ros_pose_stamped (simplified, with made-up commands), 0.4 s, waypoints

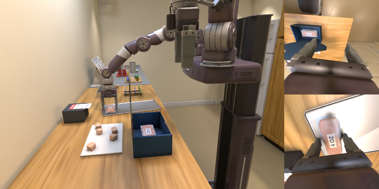R 592 -129 20, 1 0 -100, -98 -20 -1, 72. L 247 439 367, 0 0 -100, 0 100 0, 94. Base. Camera 341 926 423, 4 -96 -29, -100 -3 -4
right_pose: {position: {x: 0.5921, y: -0.1290, z: 0.0201}, orientation: {x: -0.774, y: 0.633, z: -0.004, w: 0.004}}
right_gripper: {position: 0.0715}
left_pose: {position: {x: 0.2473, y: 0.4394, z: 0.3674}, orientation: {x: 0.000, y: -1.000, z: -0.001, w: 0.000}}
left_gripper: {position: 0.0940}
base: {forward: 0.0000, left: 0.0000, turn_left: 0.000}

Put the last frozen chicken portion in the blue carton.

right_pose: {position: {x: 0.5921, y: -0.1290, z: 0.0221}, orientation: {x: -0.774, y: 0.633, z: -0.004, w: 0.004}}
right_gripper: {position: 0.0536}
left_pose: {position: {x: 0.2471, y: 0.4393, z: 0.3677}, orientation: {x: 0.000, y: -1.000, z: 0.000, w: 0.000}}
